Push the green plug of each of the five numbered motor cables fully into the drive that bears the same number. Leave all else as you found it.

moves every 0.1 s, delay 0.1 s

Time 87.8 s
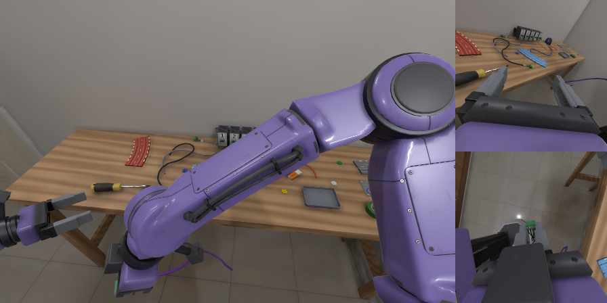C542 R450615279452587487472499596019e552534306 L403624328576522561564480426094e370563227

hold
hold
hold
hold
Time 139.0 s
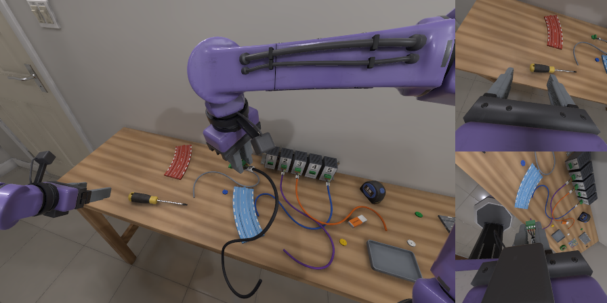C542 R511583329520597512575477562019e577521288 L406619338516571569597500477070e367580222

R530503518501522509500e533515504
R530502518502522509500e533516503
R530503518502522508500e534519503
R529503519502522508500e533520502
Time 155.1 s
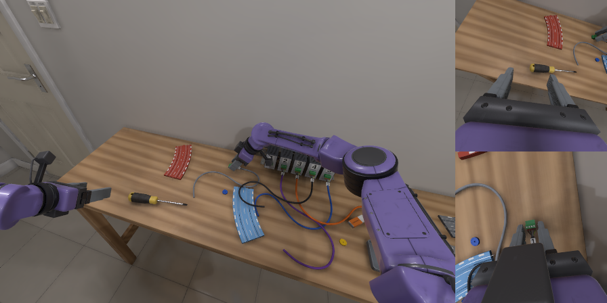C542 R506656397452587515530500595019e576582322 L406620338516571569597500477070e367580222

R500500500
hold
hold
R488493507
R477484514500501500500
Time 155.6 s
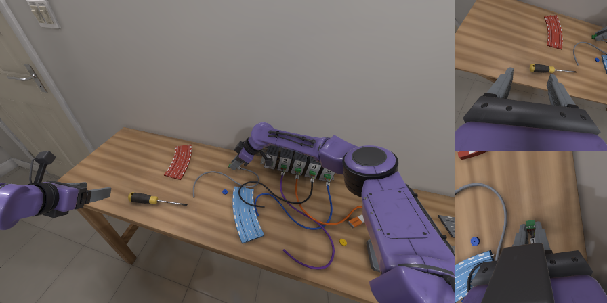C542 R505656398452587515530500595019e575582322 L406619338516571569597500477070e367580222

R477468519501507499500
R487454518501513498500
R503443514501519498500e505465497
R515439508500522498500e515460493
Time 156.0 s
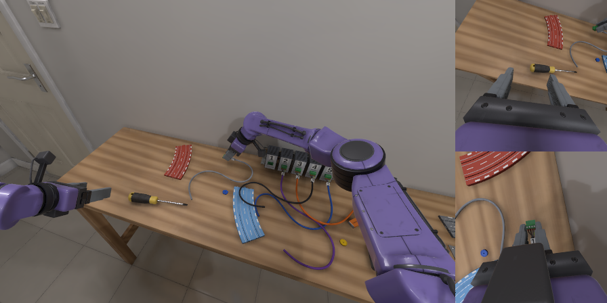C542 R500642403456587521541499591019e569576323 L406620338516571569597500477070e368580222

R522438505500524498500e518457490
R525439504500524498500e515457489
R524439504500524497500e510459487
R525439504499525497500e506462487
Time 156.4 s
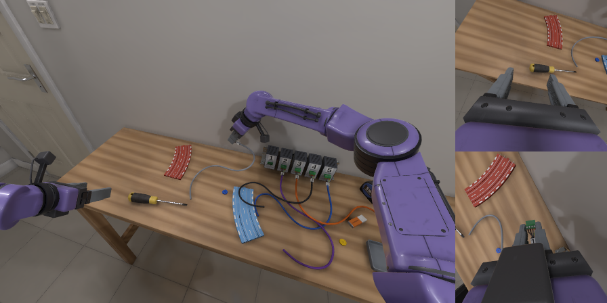C542 R507621405465588533565497576019e574561319 L406620338516571569597500477070e367580222

R525439503499525497500
R525439502499525498500
R524442496499524498500
R522447487498524499500
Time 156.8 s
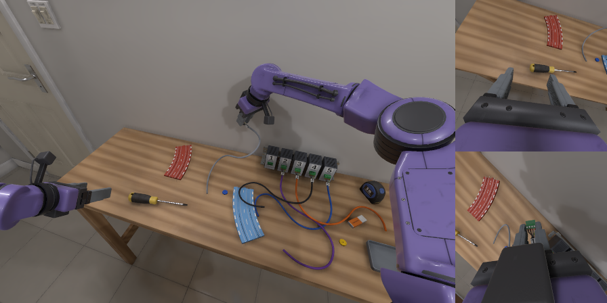C542 R516601406478589540584496554019e575549314 L406620338516571569597500477070e367580222

R519457469497524500500
R516469453496523501500e522467470
R513485440496521502500e529471466
R511501435496519503500e531477466
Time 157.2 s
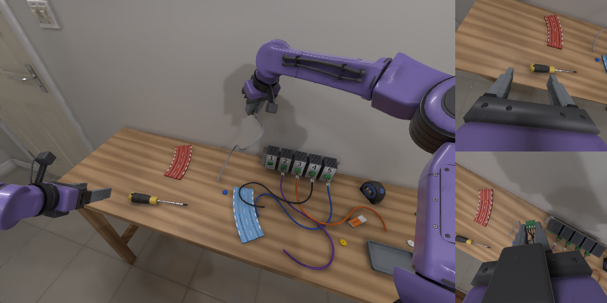C542 R522589393488590543596498529019e581538305 L406620338516571569597500477070e367580222

R512523442497519503500e526484471
R514542454498520503500e518490479
R515558471500519501500e507496491
R516566486501518500500e497499502
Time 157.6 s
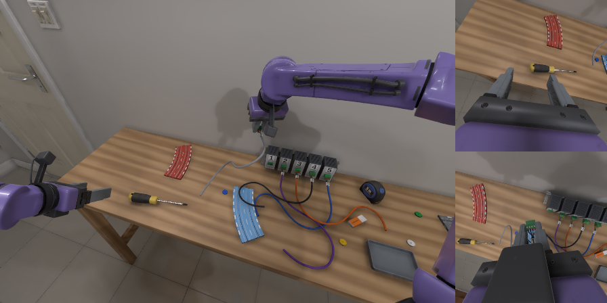C542 R526600377495590543600502506019e589533297 L406619338516571569597500477070e367580222

R516570495502517499500e488502510
R517570498503517499500e482504515
R517569499503517499500e477506518
R517567499503516499500e474509520
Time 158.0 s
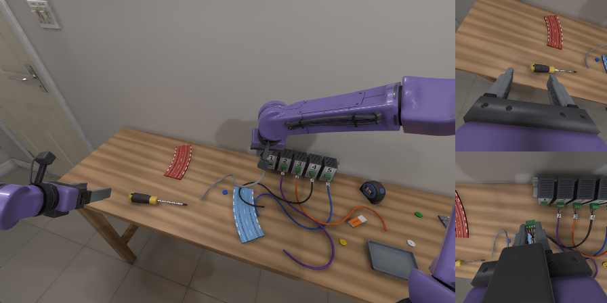C542 R532624375506589546599501486019e583534301 L406620338516571569597500477070e367580222

R516561501503514499500e473512521
R514553504503512499500e476515521
R511537510
R509522514501504500500
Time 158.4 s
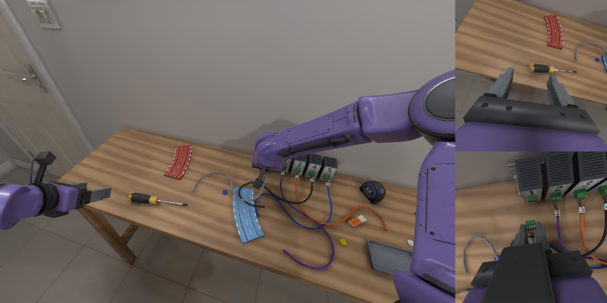C542 R537643377514587547596500471019e575539308 L406620338516571569597500478070e367580222

R506510513
R503504508
R501501504
hold
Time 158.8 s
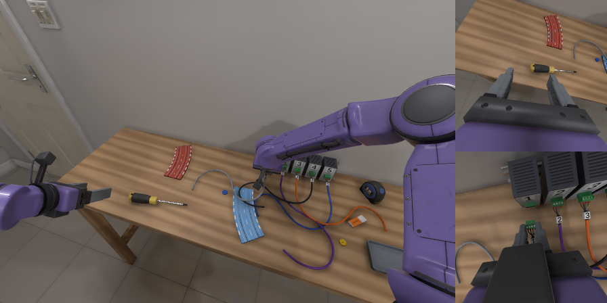C542 R538645380514587547595501470019e574541310 L406620338516571569597500477070e367580222

hold
hold
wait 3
R505500507
R510500513
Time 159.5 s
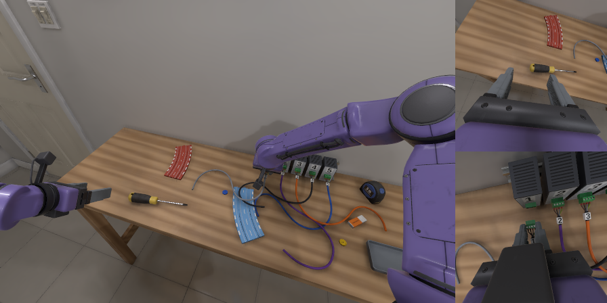C542 R538645381514587547595500470019e574541310 L406620338516571569597500477070e367580222

R511501516
R509500514500501500500
hold
hold
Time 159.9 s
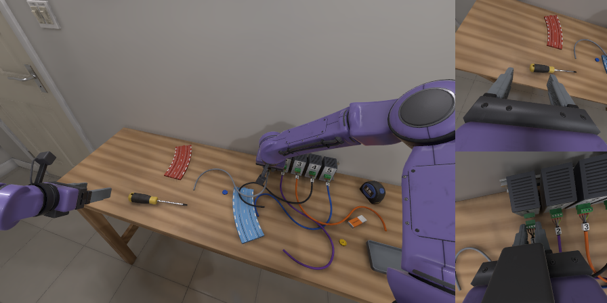C542 R541645385515587547595500469019e575543311 L406620338516571569597500477070e367580222

R500500500
hold
hold
R500500501
R500500502
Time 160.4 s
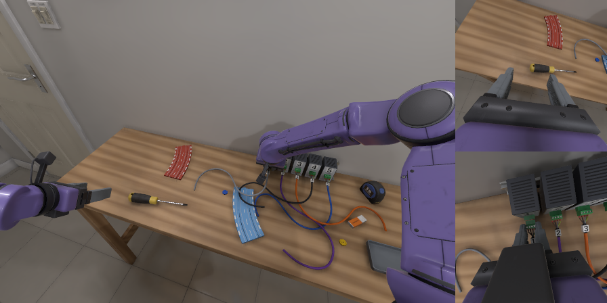C542 R542646386515587547595500469019e575543311 L406620338516571569597500477070e367580222

R500500502
R501500503
R502502503
R502503505
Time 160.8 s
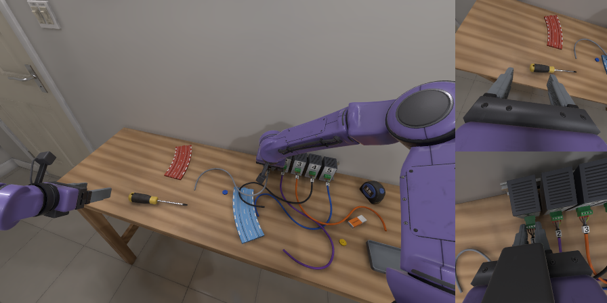C542 R542645387515587547595500469019e575544312 L406620338516571569597500477070e367580222

R502504506
R503505507
R503506508
R503507508
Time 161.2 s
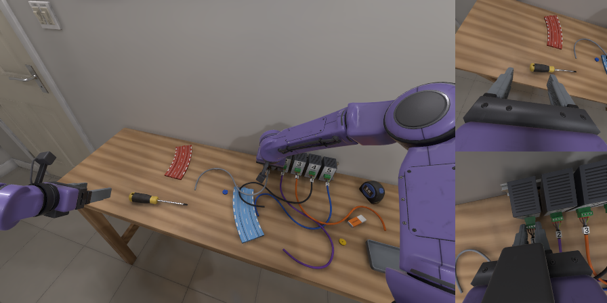C542 R542646388515587547595500469019e575545313 L406620339516570569597500477070e367580223

R503507509
hold
hold
hold
R502504504e502502500
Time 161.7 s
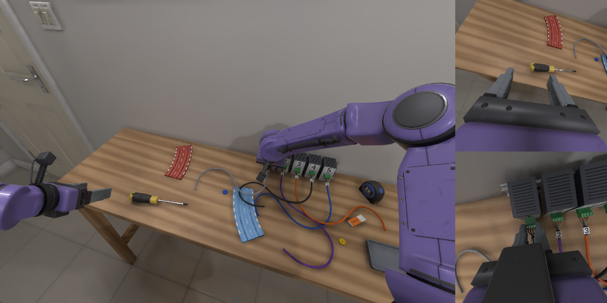C542 R542646388515587546595500469019e575545314 L406620339516570569597500477070e367580223

R501501500500500500510e503499498
R500500499500500500506e503499498
hold
hold
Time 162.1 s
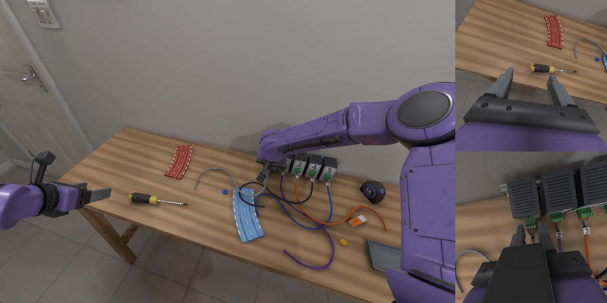C542 R542646387515587546595500469025e576544311 L406620338516571569597500477070e367580221

R499498498499500500500
R498503493493500502500
R496509488488500503500
R496509488489500503500
